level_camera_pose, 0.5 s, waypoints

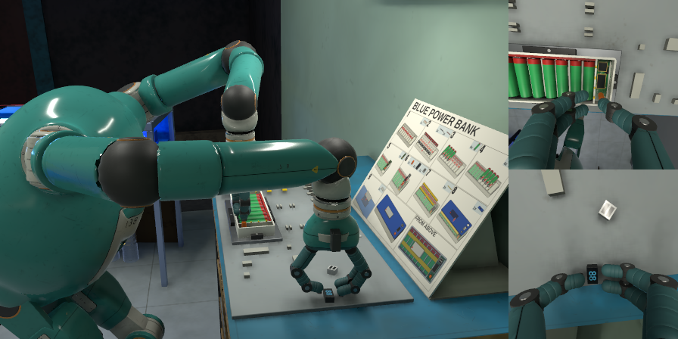R 117 462 705, 0 100 0, 100 0 3, 21, tips 0 -19 129, 12 18 131, -12 18 131. L -34 415 951, 0 100 0, 13 0 -99, 13, tips 0 15 145, 12 -15 147, -12 -14 147. Base. Camera 481, -1 32 95, 100 2 0
R529615426500600500600500503021t500500500i500500500m500500500 L491604488500600500513500401013t500500500i500500500m500500500 B500500500

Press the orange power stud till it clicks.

R529616426500600500600500502020 L491608488500600500513500401013i500501500
